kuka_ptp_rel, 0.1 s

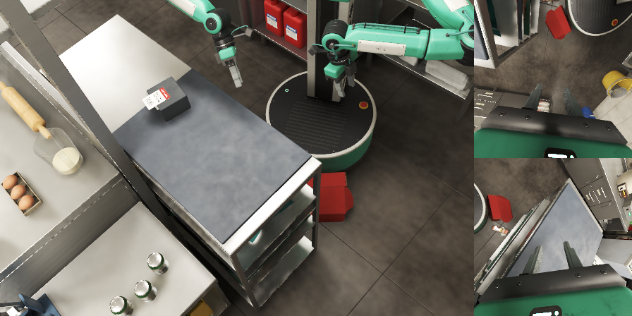R joints 100 59 -118 133 -129 43 154, 506 -166 1035, 46 41 -79, 74 31 60, 44. L joints 81 42 -92 129 74 -102 -26, 433 184 1018, 9 25 -96, -92 39 2, 43. Torso joints 726. Base. Camera 1371 317 2161, -44 -29 -85, -34 93 -14

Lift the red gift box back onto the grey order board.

R: PTP_REL {A1 0.00, A2 0.00, A3 0.01, A4 0.05, A5 -0.04, A6 0.04, A7 0.05}
R: GRIP(43.3)
L: PTP_REL {A1 0.00, A2 0.03, A3 0.00, A4 0.05, A5 -0.01, A6 0.00, A7 0.02}
SET_base({forward -1.9, left 4.8, turn_left 0.02})
